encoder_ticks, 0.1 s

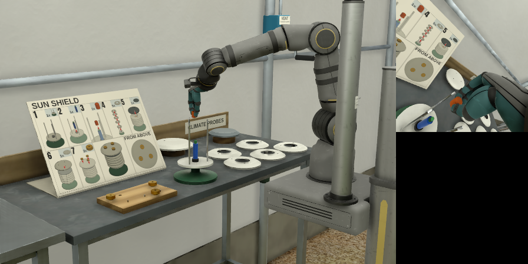R joints -60 4 -14 105 -48 64 91, 432 213 1058, 13 -7 -99, 89 -43 15, 6, tips 13 29 104, 17 50 106, 3 44 105. Torso joints 515. Base. Camera -687 1350 1355, 68 -70 -22, -72 -70 0
1369,2095,1889,3239,1504,2774,3084,6,13,29,104,17,50,106,3,44,105,515,0,0,2048

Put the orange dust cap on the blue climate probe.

1378,2074,1884,3280,1522,2726,3102,0,15,44,98,17,37,101,4,42,104,515,0,0,2048
